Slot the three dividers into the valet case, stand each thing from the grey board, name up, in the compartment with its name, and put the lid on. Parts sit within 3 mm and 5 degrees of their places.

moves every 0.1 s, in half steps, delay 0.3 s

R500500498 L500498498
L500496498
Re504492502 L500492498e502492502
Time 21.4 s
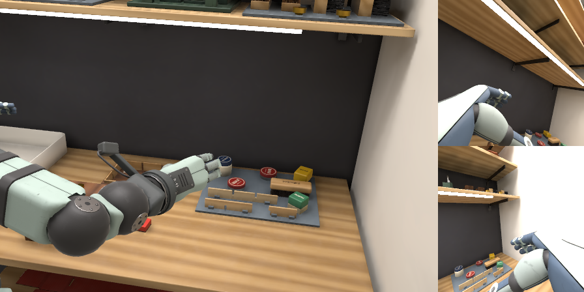C526 R489591408492546588592469525081t513490603i518589604m503590605r489590602e412566366 L369605487598514489484542410081t513510603i518411604m503411605r489410602e266610423

Re508484503 L500484496e502484502
R502502496e510478503 L502478496e502478502
Re512472503 L500472498e502474502
R500502498e514466503 L500468498e502468502
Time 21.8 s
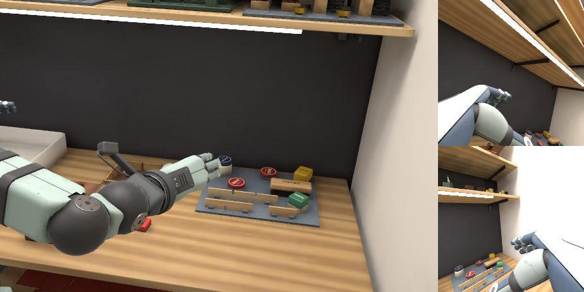C526 R489591408492546588592468525081t513490603i518589604m503590605r489590602e412565366 L368604487598514489484542410081t513510603i518411604m503411605r489410602e266610423

Re516462503 L500464498e502464502
Re520460501 L500460498e502462502
Re524458502 L500458496e502460502
R500500496e526458500 L502460496e502460502
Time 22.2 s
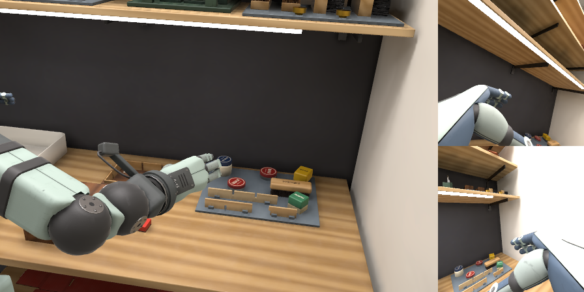C526 R489592408492546588592469525081t513490603i518589604m503590605r489590602e414559366 L369598487598514489484542410081t513510603i518411604m503411605r489410602e266604423

Re526460498 L502460498e502460502
Re526464498 L500462498e502462500
R500498498e524468498 L500466498e500468500
Re522472497 L500470496e502472502
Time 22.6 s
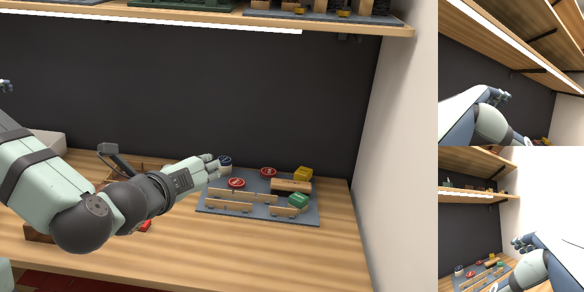C526 R489592408492546588592469525081t513490603i518589604m503590605r489590602e419550366 L369589487598514489484541410081t513510603i518411604m503411605r489410602e266595423

Re518480499 L500478498e502478500
L500484498e500486500
L500490498e502490500
Le500498500
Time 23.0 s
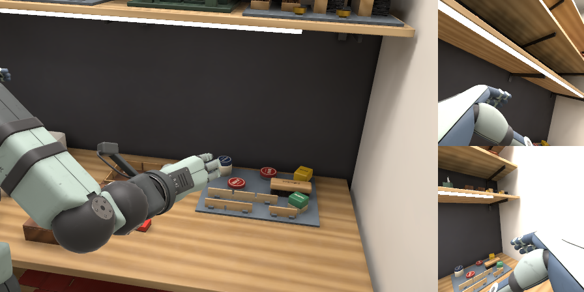C526 R489591408492546588592469525081t513490603i518589604m503590605r489590602e424542365 L369582487598514489484542410081t513510603i518411604m503411605r489410602e266588423

hold
hold
B500500501
B502497507
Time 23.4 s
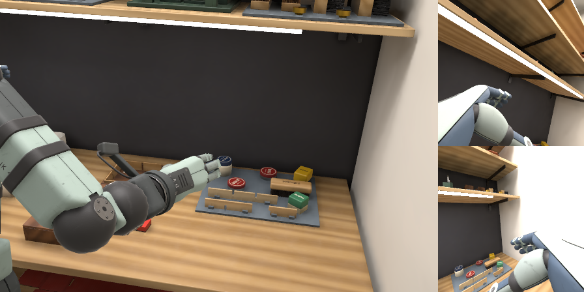C526 R489592408492546588592469525081t513490603i518589604m503590605r489590602e426541365 L369581487598514489484542410081t513510603i518411604m503411605r489410602e266586423

B505493518
B508488531
B511484542
B514481552
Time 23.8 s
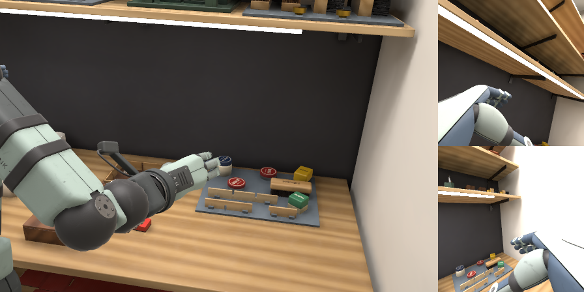C526 R488591410491546588591468526081t513490603i518589604m503590605r489590602e426541365 L367581487599513491486542410081t513510603i518411604m503411605r489410602e265586423

B517478560
B519476567
B520474572
B521473576
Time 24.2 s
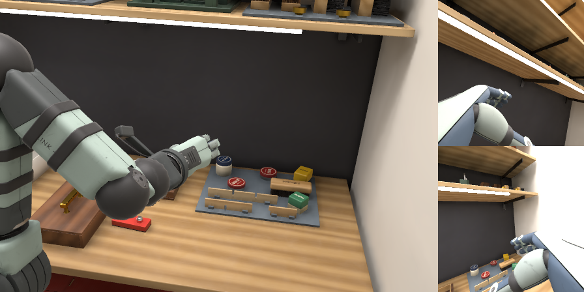C526 R488591430479546586587469538081t513490603i518589604m503590605r489590602e431541376 L357581490599514504498542409081t513510603i518411604m503411605r489410602e265586413

B522472577
B521473575
B520474571
B518476567
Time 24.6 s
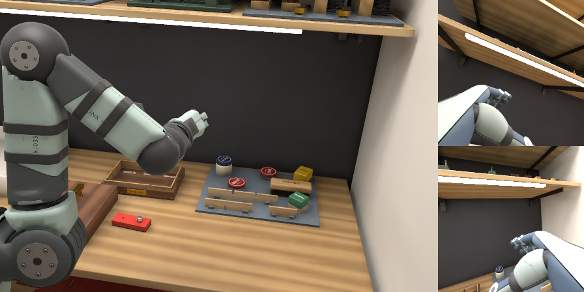C526 R480591461460546579576469557081t513490603i518589604m503590605r489590602e437541395 L338581490595514526519542411081t513510603i518411604m503411605r489410602e266586396

B516478560
B514481551
B511485541
B508490529
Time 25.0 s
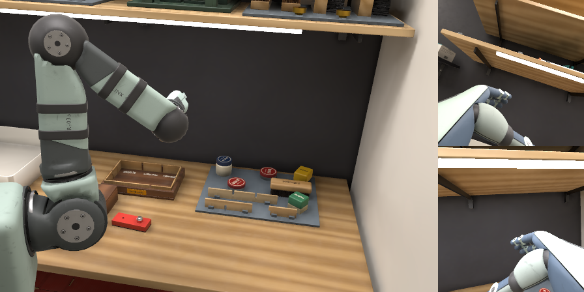C526 R466592489444546569562469572081t513490603i518589604m503590605r489590602e438541415 L322581487588514546537541417081t513510603i518411604m503411605r489410602e271586379

B505494517
hold
hold
R502498496
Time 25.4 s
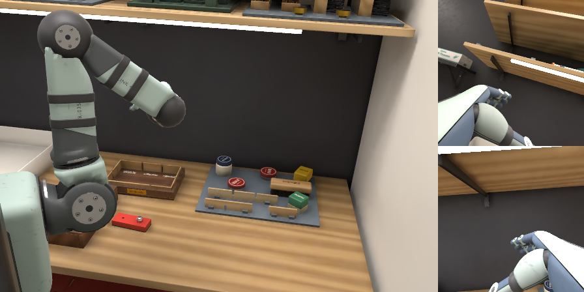C526 R456592502437546562554469578081t513490603i518589604m503590605r489590602e436541427 L313581485582514556546541422081t513510603i518411604m503411605r489410602e276586369

hold
L502500500
hold
hold
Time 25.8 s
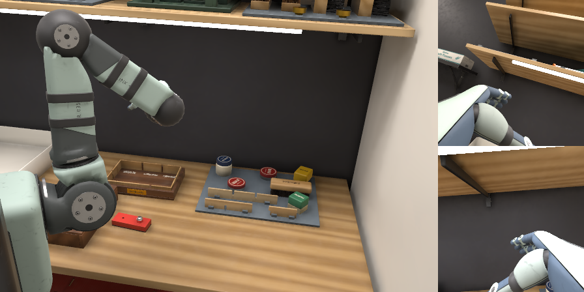C526 R456591502437546562554469578081t513490603i518589604m503590605r489590602e436541428 L313581484582514556547542422081t513510603i518411604m503411605r489410602e276586369

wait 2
Rr500497501
Ri501500500m501500500r500480499
Ri502500500r501451484
Rm502500500r502449462
Rr502467457
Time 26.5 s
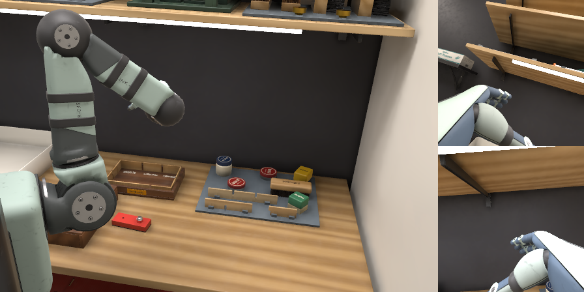C526 R456591502437546562554469578081t513490603i518589604m503590605r489589602e436541428 L313581484582514556547542422081t513510603i518411604m503411605r489410602e276586369

hold
Rr500499487
Rr500500495
R506502498t500502501i500495501m500498500
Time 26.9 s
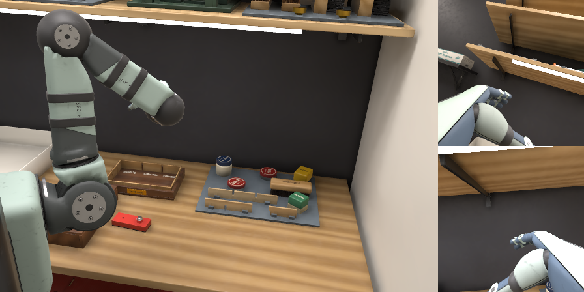C526 R456591502437546562554469578081t513490603i520589604m505590605r491534569e436541428 L313581484582514556547542422081t513510603i518411604m503411605r489410602e276586369

R516510501496498498500t500506501i500491501m500494500e522498497
R532522504492496493500t500509501i500489501m500491500
R556540508489494489500t500510501i500490500m500489500
R575556513485492487500t500510500i500490500m500489500
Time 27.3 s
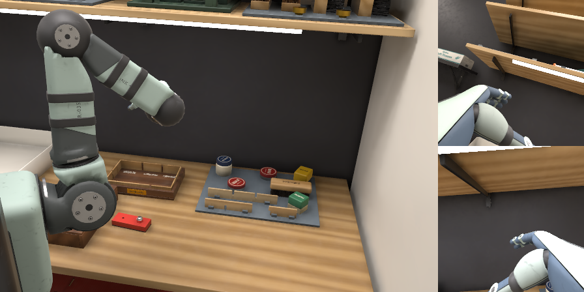C526 R456592502437546562554469578081t513490603i520588605m505589605r491533556e437541428 L313581484582514556547542422081t513510603i518411604m503411605r489410602e276586369

R591568518481490483500t500511500i500489500m500489500
R597574518479490481500t500511500i500489500m500489500
R599576517479490479500t500511500i500489500m500489500
R597576516479490479500t500511500i500489500m500489500e573546553
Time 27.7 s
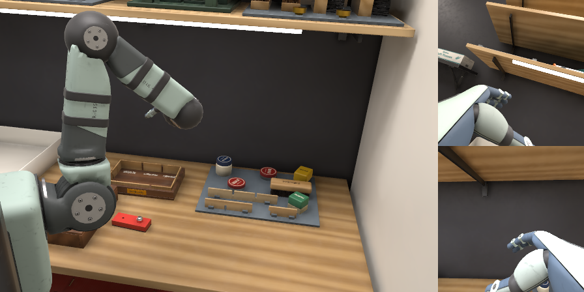C526 R467600504438556555548472583062t513501605i520574605m505577605r491533556e449542432 L313581484582514556547542422081t513510603i518411604m503411605r489410602e276586369

R597576516479490479500t500510500i500494500m500489500e567552553
R597576516479490479500t500510500i500494500
R597576516481490479500t500504500i500496500m500495500
R595576518481490479500t500504500m500496500
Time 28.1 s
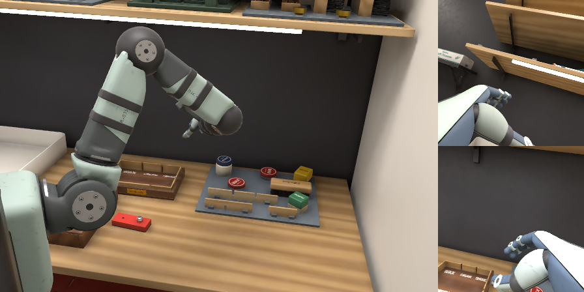C526 R488617507444573539537479591035t513514605i520560606m505564605r491533556e468550443 L313581484582514556547542422081t513510603i518411604m503411605r489410602e276586369

R591580516483490479500t500502499i500498499m500498499
R583582514485490479500t501512497i500494498m500494498r500501498
R567580512483490479500t500501500i501500500m500499500r500501500
R546572509485492479500t500504499i500499500m500498500
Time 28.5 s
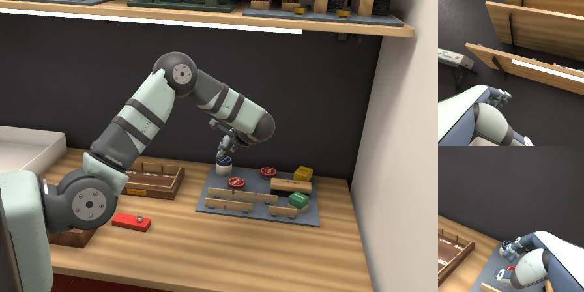C526 R510635511453586523526489596020t513522605i520554606m505555605r491533556e483564451 L313581484582514556547542422081t513510603i518411604m503411605r489410602e276586369

R522554503491494483500t499496501i500503501m500502501r500500501
R506532500495496490500
R500512498
hold
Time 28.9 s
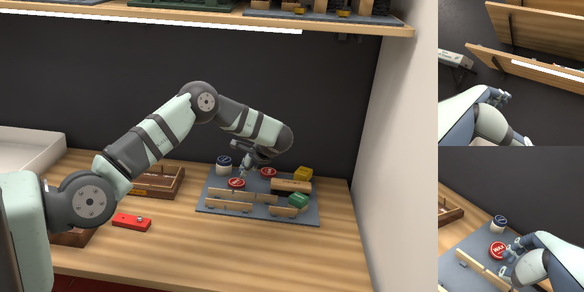C526 R525653514466594508518498598012t513527604i520552605m505552605r491534555e492579456 L313581484582514556546542422081t513510603i518411604m503411605r489410602e276586369

hold
hold
hold
hold
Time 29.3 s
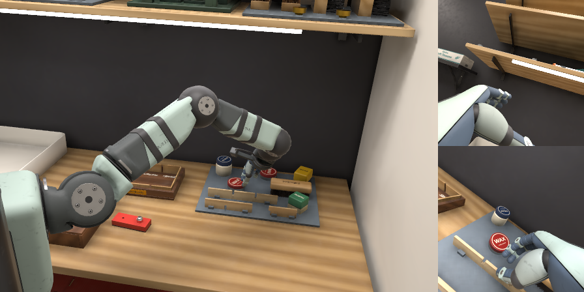C526 R526658514470595505516500599016t512525604i520554605m505553605r491534556e492581457 L313581484582514556547541422081t513510603i518411604m503411605r489410602e276586369

R498496498
R498494496
hold
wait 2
R498510500
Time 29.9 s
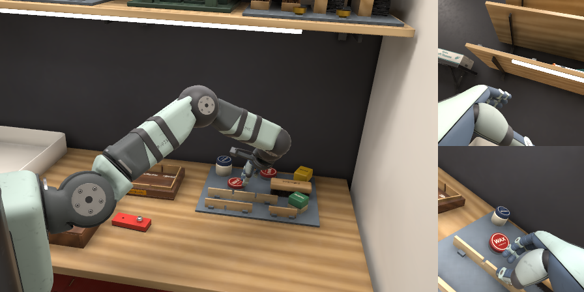C526 R526658514470595505516500599016t512525604i520554605m505553605r491534556e492581457 L313581484582514556547542422081t513510603i518411604m503411605r489410602e276586369

R498524504
R498538504
R500546502t500501500i500498500m500498500
R500540500t500504500i500495500m500495500
